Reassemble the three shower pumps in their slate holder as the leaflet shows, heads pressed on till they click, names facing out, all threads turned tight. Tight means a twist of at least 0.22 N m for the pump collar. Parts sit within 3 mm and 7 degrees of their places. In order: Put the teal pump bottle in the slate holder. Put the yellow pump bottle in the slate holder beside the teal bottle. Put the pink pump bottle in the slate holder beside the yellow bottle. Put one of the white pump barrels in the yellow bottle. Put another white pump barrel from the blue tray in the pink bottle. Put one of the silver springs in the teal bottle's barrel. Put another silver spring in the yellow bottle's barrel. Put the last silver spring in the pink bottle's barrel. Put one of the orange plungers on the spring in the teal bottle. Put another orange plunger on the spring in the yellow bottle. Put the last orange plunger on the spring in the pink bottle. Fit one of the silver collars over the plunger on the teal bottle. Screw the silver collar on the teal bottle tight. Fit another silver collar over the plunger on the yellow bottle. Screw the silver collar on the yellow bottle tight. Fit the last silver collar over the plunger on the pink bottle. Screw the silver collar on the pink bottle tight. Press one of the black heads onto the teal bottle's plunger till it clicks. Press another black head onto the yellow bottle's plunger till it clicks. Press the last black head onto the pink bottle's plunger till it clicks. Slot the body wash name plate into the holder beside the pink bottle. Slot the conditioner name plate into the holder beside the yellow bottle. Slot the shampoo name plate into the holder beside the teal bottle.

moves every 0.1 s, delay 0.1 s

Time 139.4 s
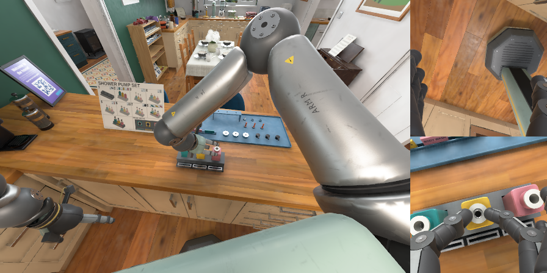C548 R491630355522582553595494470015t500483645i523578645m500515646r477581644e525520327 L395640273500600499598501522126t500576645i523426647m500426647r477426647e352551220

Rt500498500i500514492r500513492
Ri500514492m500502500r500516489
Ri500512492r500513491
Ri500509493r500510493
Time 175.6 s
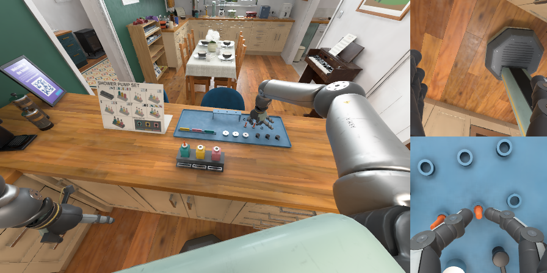C548 R577653418515595528596494472012t500484645i523603629m500514646r477602629e585554332 L395639273500600499598501522126t500576645i523426647m500426647r477426647e351551219

Rt500505500m500495500
Rt500505500m500495500
Rt500502499m500496499
Rt500505497i500498502m500491496r500498502
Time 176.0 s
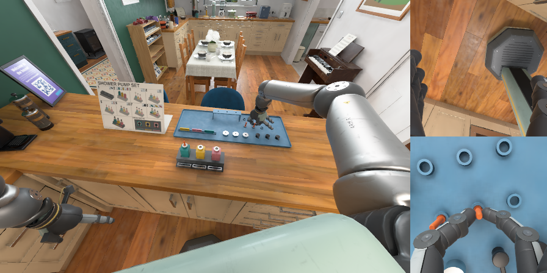C548 R578653418515595528596494472005t500488646i523603629m500511647r477602629e585554333 L395639273500600499598501522126t500576645i523426647m500426647r477426647e351551219

Rt500508496i500494505m500487493r500494505
Ri500492506r500493506
Rt500509496i500493505m500487494r500493505
R499499498i500494505r500494505
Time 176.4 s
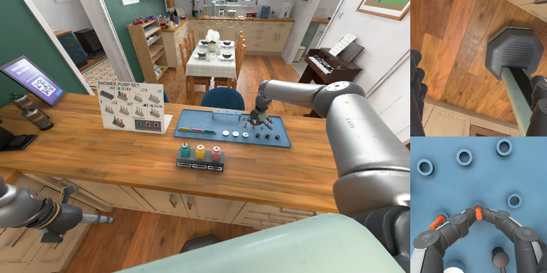C548 R578653418515595528596494472003t500489645i523597634m500510646r477598633e585554332 L395639273500600499598501522126t500576645i523426647m500426647r477426647e351551219

Ri500493504r500493505
R500499499i500493504r500493504
Ri500493504r500495503
R501498499i500493504r500495503
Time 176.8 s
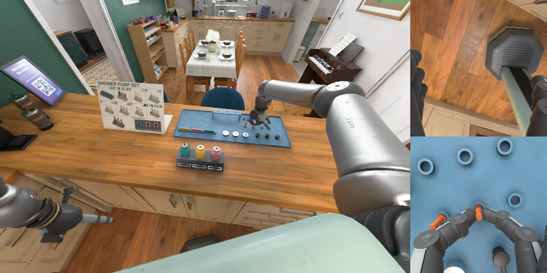C548 R577653418515595528596494472003t500489645i523588639m500510646r477589639e585554332 L395639273500600499598501522126t500576645i523426647m500426647r477426647e351551219

R501493499i500493504r500494503
R499486497i500493504
R490478491
R478472483i500497501r500496502
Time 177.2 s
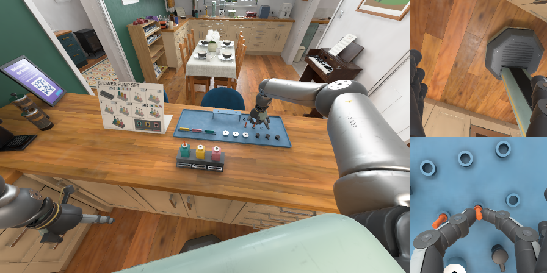C548 R577650417515595528596494472003t500489645i523580644m500510646r477582643e587550331 L395639273500600499598501522126t500576645i523426647m500426647r477426647e351551219

R465473474
R456479467
R452482464
R452482464e492487502
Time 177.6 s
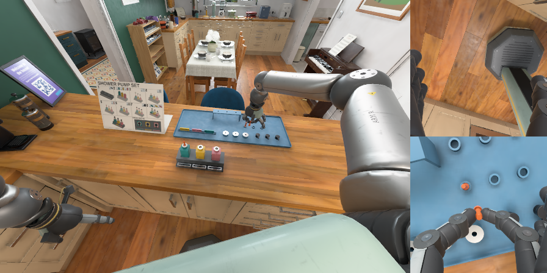C548 R563640408515595528596494472003t500489645i523578645m500510646r477579645e589545330 L395639273499600499598501522126t500576645i523426647m500426647r477426647e351551219

R452483464e487487504
R451483464e482488506
R451482464e478489507
R451482464e472480506
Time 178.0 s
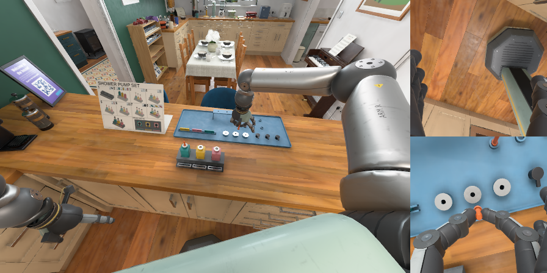C548 R542633393515595529596494472003t500489645i523578645m500510646r477579645e586539331 L395640273500600499598501522126t500576645i523426647m500426647r477426647e351551219

R451483463e463471505
R452483463e461470503
R452482463e458472501
R452482464e455470497
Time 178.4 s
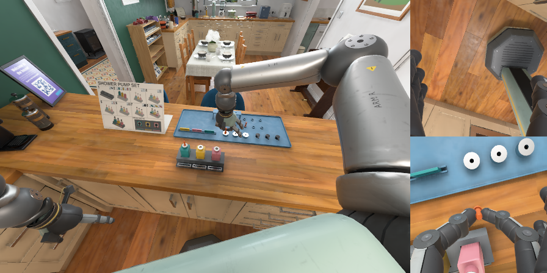C548 R521626378515595529596493472003t500489645i523578645m500510646r477579645e572528333 L395640273500600499598501522126t500576645i523426647m500426647r477426647e351551219

R453483464e454472494
R455485465e455476492
R461492469e458483492
R469501476499499500500e466494496
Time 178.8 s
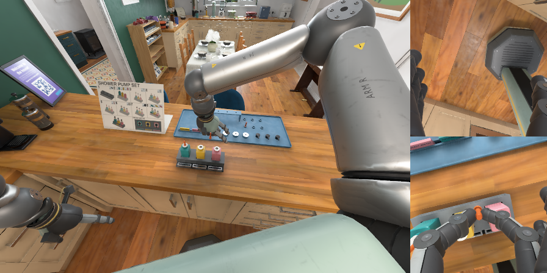C548 R501619363515595529596493471003t500489645i523578645m500510646r477579645e553516330 L395639273500600499598501522126t500576645i523426647m500426647r477426647e352551220

R484509486e480504501
R496512495
R502509499
hold
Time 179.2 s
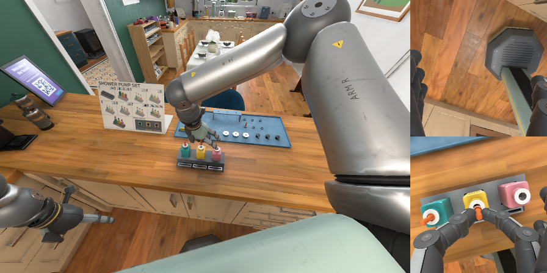C548 R492622356515595528596493472003t500489645i523578645m500510646r477579645e544516330 L395640273500600499598501522126t500576645i523426647m500426647r477426647e352550220

R501499499
hold
hold
R500503499
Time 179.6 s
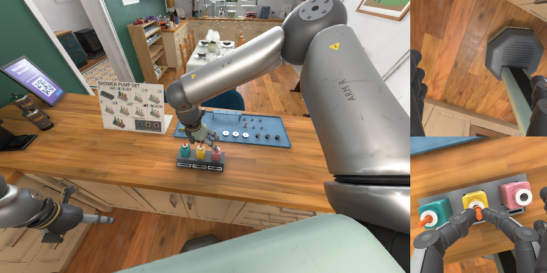C548 R492623356515595528596493472003t500489645i523578645m500510646r477579645e543516330 L395640273500600499598501522126t500576645i523426647m500426647r477426647e352551220

R500506499
R501508498
R501507498
hold
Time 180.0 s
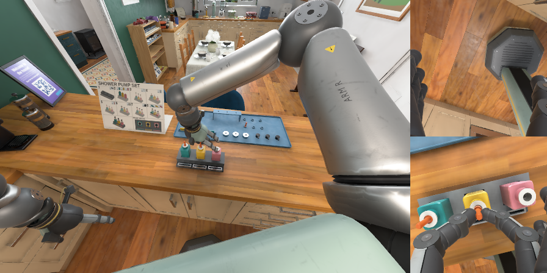C548 R492625356515595528596493472003t500489645i523578645m500510646r477579645e543518330 L395640273500600499598501522126t500576645i523426647m500426647r477426647e352551220

R501500499
hold
hold
hold
hold
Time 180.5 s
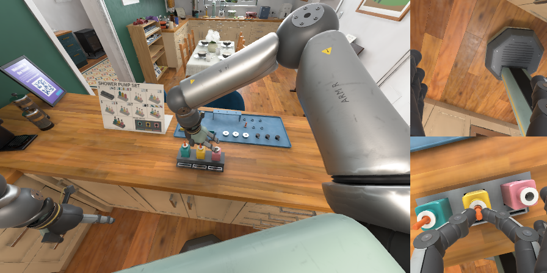C548 R491626356515595528596493472003t500489645i523578645m500510646r477579645e542519331 L395640273500600499598501522126t500576645i523426647m500426647r477426647e352551220

R502499500
hold
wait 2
R502501499
R502503499
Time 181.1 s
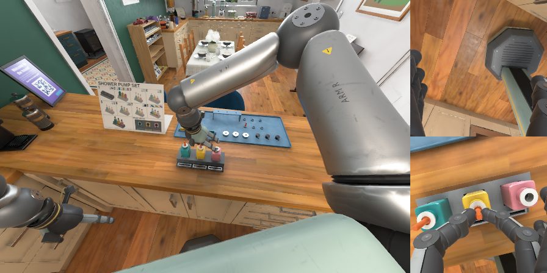C548 R492626356515595528596493472003t500489645i523578645m500510646r477579645e543519331 L395640273500600499598501522126t500576645i523426647m500426647r477426647e352551220

R501504499
R501504499t500507497m500490496r500499500
Rt500502499m500497499
Rt500499500m500501500r500501500
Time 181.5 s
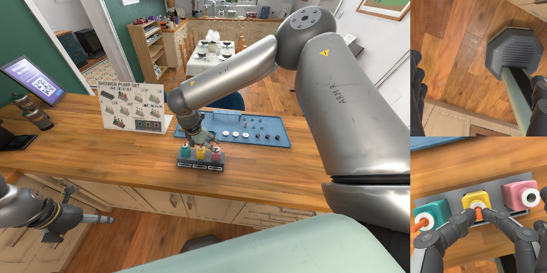C548 R492628356515595528596493472003t500489645i523578645m500510646r477578645e542520331 L395640273500600499598501522126t500576645i523426647m500426647r477426647e352551220

Rr500501500
Rt500499500
Rt500499500m500500499
Rt500497500m500503500
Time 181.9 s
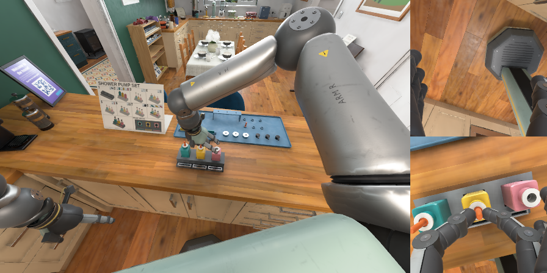C548 R492628356515595528596493472006t500488645i523578645m500512647r477579645e542520331 L395640273500600499598501522126t500576645i523426647m500426647r477426647e352551220

Rt500492500i500508496m500507500r500508496
Rt500493500i500514492r500513492
Rt500495500i500514492m500504500r500517489
Rt500498500i500513492r500515489
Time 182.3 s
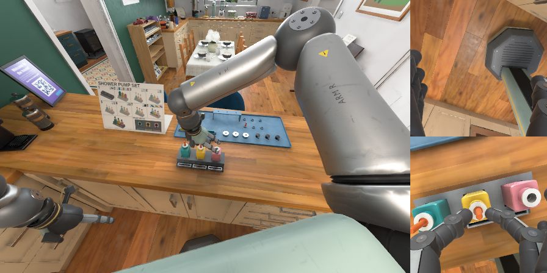C548 R492628356515595528596493472017t500482645i523585642m500517646r477585642e542520331 L395640273500600499598501522126t500576645i523426647m500426647r477426647e352551220

Ri500510493r500511492
R501500499i500509493r500507495
hold
Rr500501499
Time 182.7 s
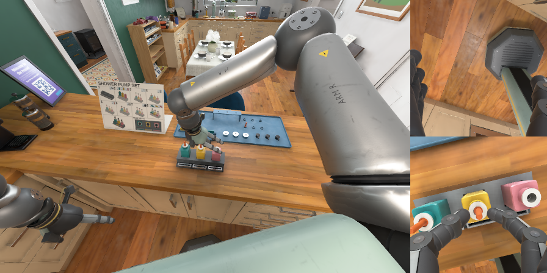C548 R492628356515595528596493472020t500480645i523599632m500518646r477601630e542520331 L395640273500600499598501522126t500576645i523426647m500426647r477426647e352551220

hold
Ri500501499r500502498
R502498499
R502493499
R503486500
R508478506
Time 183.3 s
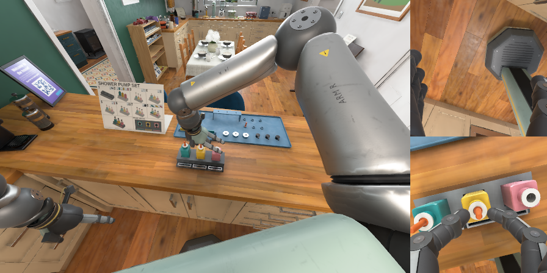C548 R492627356515595528596493472020t500480645i523602629m500518646r477601631e543519331 L395640273500600499598501522126t500576645i523426647m500426647r477426647e352551220

R517475513
R531489525
R542507535
R547517540e532511504
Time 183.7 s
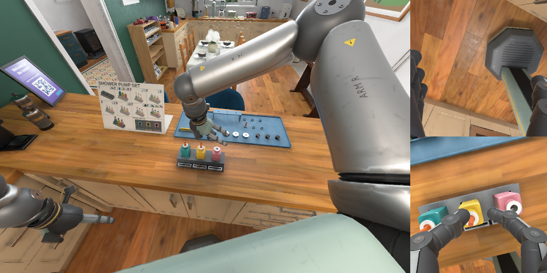C548 R499619363515595528596493472020t500480645i523603629m500518646r477601631e551515330 L395640273500600499598500522126t500576645i523426647m500426647r477426647e352551220

R548518540e531515504
R546516539501500501500e534522505
R546516539e535530506
R547516539e532533505
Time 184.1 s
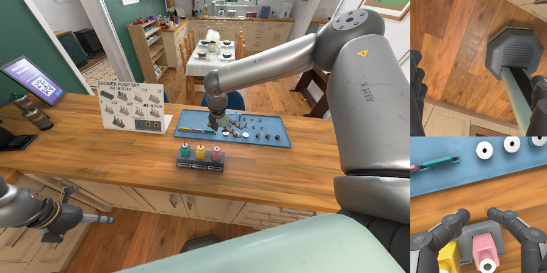C548 R518627380515595528596493472020t500480645i523603629m500518646r477601631e565522332 L395640273500600499598501522126t500576645i523426647m500426647r477426647e351551219

R548517539e527532503
R547517539e522532502
R547518540e516528501
R547517539e509526502
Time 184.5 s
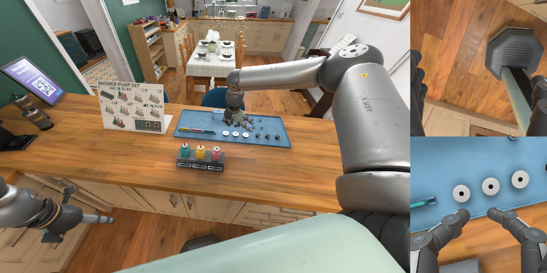C548 R538635397514595527596494472020t500480645i523603629m500518646r477601631e578536333 L395640273500600499598501522126t500576645i523426647m500426647r477426647e351551219

R545516538e504525502
R541515534
R534512528
R523508520
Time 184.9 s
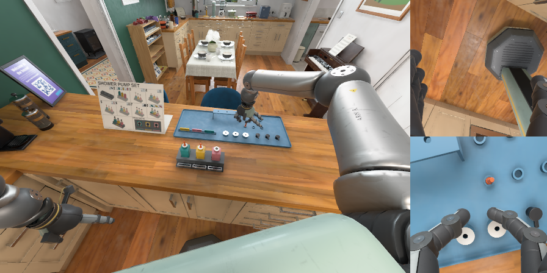C548 R557642413514595527596494472020t500480645i523603629m500518646r477601631e580546334 L395639273499600499598501522126t500576645i523426647m500426647r477426647e351551219

R514504512
R506501505
hold
R500499498501500500500
